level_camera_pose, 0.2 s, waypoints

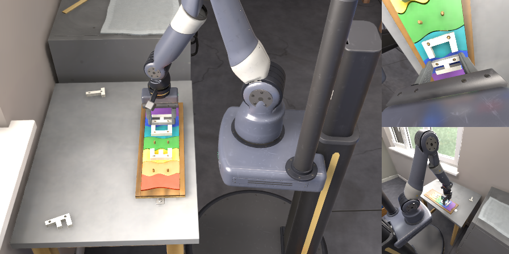R -98 1036 1082, 0 100 0, -100 0 -3, 66. Base. Camera 1921, 0 70 71, 100 0 0
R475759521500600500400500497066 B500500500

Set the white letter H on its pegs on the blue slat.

R475760521501600500400501497077 B500499500
